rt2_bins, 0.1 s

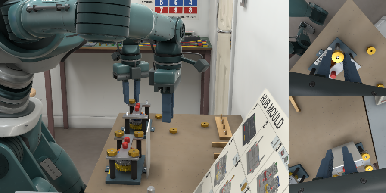R 370 -224 151, 0 0 -100, -29 -96 0, 21. L 294 140 85, 0 -1 -100, 94 35 0, 25. Base. Camera 248 -1188 485, 6 96 -28, 100 -7 -1

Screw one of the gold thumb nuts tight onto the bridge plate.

0 128 128 128 128 128 128 207 128 128 128 129 127 83 255 128 128 128
